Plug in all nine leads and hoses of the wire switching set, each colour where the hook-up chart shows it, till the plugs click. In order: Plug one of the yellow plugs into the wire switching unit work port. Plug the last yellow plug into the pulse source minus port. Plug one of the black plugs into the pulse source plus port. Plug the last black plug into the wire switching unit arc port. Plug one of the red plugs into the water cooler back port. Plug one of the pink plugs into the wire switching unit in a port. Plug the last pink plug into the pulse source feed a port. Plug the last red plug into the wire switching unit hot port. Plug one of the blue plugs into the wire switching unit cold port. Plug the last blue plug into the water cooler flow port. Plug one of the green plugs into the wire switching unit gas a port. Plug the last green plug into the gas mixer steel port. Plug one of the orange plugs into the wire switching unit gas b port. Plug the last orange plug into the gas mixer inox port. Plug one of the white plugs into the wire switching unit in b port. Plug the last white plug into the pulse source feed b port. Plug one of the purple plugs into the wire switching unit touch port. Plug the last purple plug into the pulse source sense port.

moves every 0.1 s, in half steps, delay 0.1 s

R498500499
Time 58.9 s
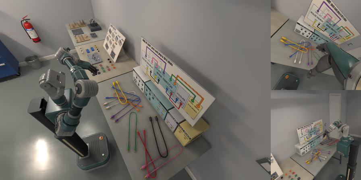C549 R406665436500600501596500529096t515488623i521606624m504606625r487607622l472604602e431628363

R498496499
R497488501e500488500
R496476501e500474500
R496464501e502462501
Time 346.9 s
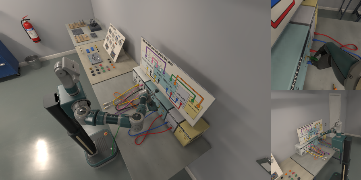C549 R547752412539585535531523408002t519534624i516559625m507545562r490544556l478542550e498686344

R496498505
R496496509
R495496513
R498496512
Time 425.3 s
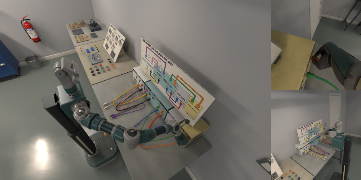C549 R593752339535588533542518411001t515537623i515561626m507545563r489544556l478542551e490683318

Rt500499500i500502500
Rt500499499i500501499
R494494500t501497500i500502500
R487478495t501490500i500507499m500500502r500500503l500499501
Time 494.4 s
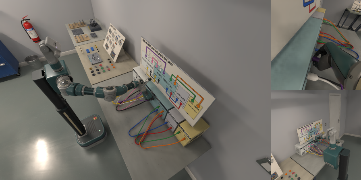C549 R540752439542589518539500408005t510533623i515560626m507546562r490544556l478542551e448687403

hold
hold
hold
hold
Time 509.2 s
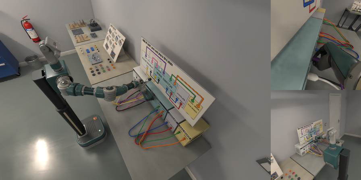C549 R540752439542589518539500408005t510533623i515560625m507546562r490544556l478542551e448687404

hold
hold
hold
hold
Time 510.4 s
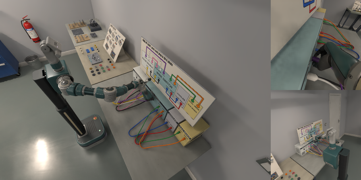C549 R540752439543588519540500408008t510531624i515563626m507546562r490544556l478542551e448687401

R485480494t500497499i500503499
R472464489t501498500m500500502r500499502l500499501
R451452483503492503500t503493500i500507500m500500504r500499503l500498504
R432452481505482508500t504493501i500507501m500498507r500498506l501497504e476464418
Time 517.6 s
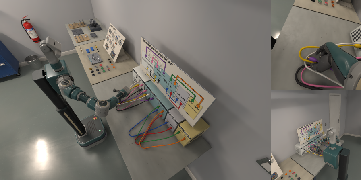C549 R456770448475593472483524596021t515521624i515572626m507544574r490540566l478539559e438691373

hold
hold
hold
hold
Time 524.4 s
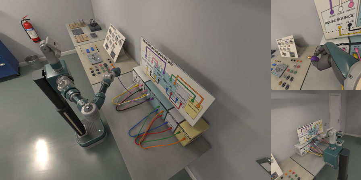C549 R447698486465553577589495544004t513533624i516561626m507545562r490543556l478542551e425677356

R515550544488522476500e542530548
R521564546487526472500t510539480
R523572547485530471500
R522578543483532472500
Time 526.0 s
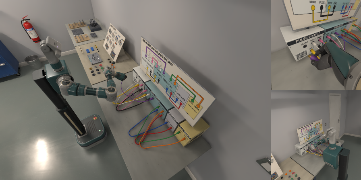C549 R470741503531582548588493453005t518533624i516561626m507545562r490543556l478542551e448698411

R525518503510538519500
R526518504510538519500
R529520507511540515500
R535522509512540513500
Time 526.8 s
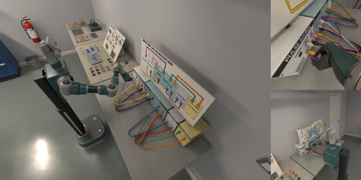C549 R488751507539582542549520415004t515533624i515561626m507545562r490543556l478542551e445706427

R527502514
R510500506501500498500
hold
hold
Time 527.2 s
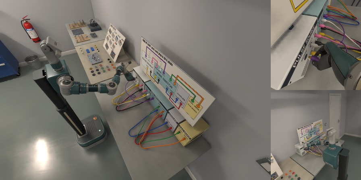C549 R494752510540582541546521414004t514533624i515561626m507545562r490543556l478542551e444706432

hold
hold
hold
hold
hold
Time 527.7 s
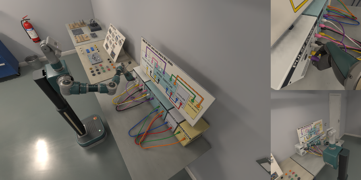C549 R494752510540582541547521414004t513533624i515561626m507545562r490543556l478542551e444706432

R498500499
R501502503
R504504506
R503504508
R503504508
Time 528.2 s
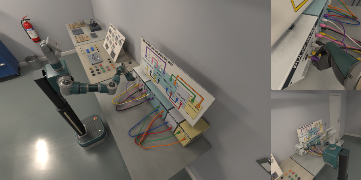C549 R495753510540582541547521414004t513533624i515561626m507545562r490543556l478542551e444706433

R503502508
R505500508499502502500
R508496507499502504500
R508494507495506507500
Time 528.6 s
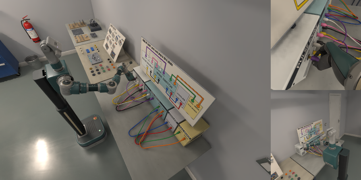C549 R496753512539582541546521414004t513533624i515561626m507545562r490543556l478542551e443706435

R506494507494510510500
R503496508
Rt510537481i509458475
R500498504500500500500
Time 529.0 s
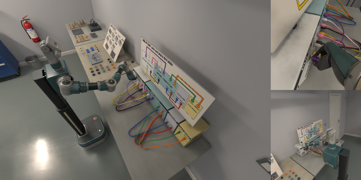C549 R497753512537586536540521411004t510534623i515561626m507545562r490543556l478542551e442705441

hold
Rt512537481
R499498504501502498500
R498498506501506498500
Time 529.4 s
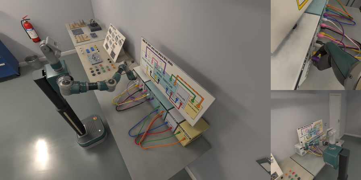C549 R497753512536586536540521411004t511534623i516561626m507545562r490543556l478542551e442705441

R495498507500510500500
R499496508500512500500
R505496510500512500500
R508496512499512502500
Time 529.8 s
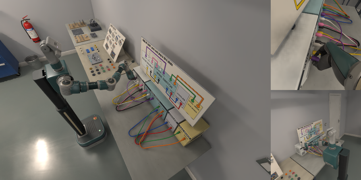C549 R497753513539586533533521408004t512534623i516561626m507545562r490543556l478542551e441705444

R510498512500510500500
R512498513501506498500
R515498512501504498500
R517500513501504498500t514535482i510457475
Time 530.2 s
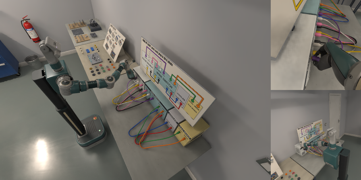C549 R499753514540586530527521406003t510535623i515562626m507545562r490543556l478542551e439704449

R511500511
R497500501500498500500t510536481i509458476
R497500501501496498500
hold
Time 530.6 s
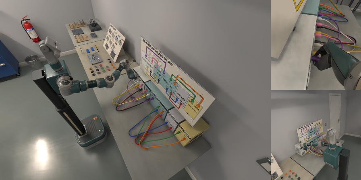C549 R499752514540587530526520406003t510536623i515562626m507545562r490543556l478542551e438703451

hold
hold
hold
R499500502501496498500t507525490i505470487
R497500501t502506498i501493498
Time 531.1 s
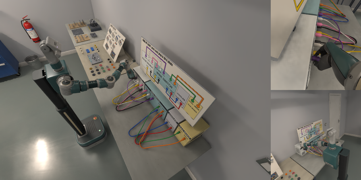C549 R499752514540586530527520406003t509536622i515563626m507545562r490543556l478542551e439704450

Rt500499500i500501500
R499500504500500500500i499501500
Rt500498500i500501500
R496496500t500498500i499502500
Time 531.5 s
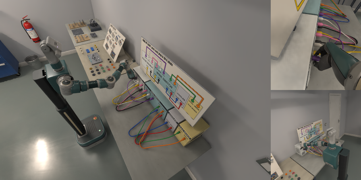C549 R499753515540586531528520406006t509534623i515565626m507545562r490543556l478542551e439704449

R490482494500494500500t502492500i500505499m500500502r500499502l500500501
R479466488500486500500t503496501i500502499r500500503l500500503
R466448478501476498500t504492501i500506498m500498507r500498505l501498505
R449442470500470500500t503488501i500509499m500498508r500499504l501499503
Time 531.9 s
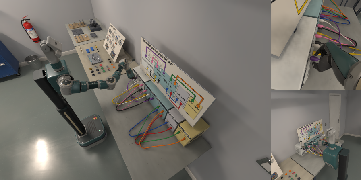C549 R496748513538586534534521408013t511528623i515569625m507545564r490543558l478541553e441703445

R431450461500466500500t503484501i500514500m500499507r500500503e526486416
R418464456500464500500t502482501i500515501m500500505r500500503l500500502
R417474455500466500500t501482500i500516500r500500502
R422480457499468502500t500482500i500517500r500500502
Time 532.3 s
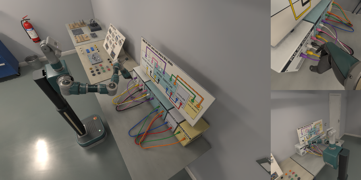C549 R482738505529586542556520420040t515510625i515586626m507543573r490542563l478540557e446701427

R439484468499474502500t500482499i500515499r500500502l500500502
R458490480499482502500t500487498i500511498
R476494491r500499501
Rr500499501l501499501
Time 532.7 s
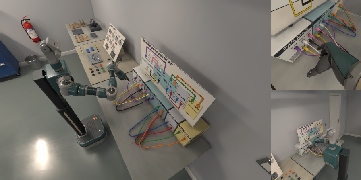C549 R470736499521586546568521430069t515489623i515604624m507543574r490541565l478540559e447702415

hold
R497500501500498500500
hold
hold
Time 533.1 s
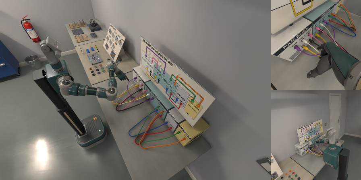C549 R470735499521586546569521431071t515488623i515606623m507543574r490540566l479539560e447702414

hold
hold
hold
hold
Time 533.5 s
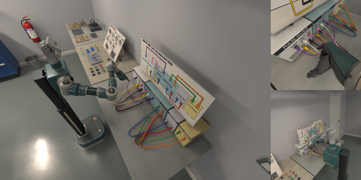C549 R470736499521586546569521431071t515488623i515606623m507543574r490540566l479539560e447702414

hold
hold
hold
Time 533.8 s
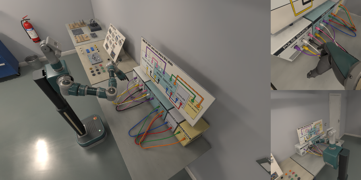C549 R470736498521586546569521431071t515488623i515606623m507543574r490540566l479539560e447702414

hold
hold
hold
hold
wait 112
done
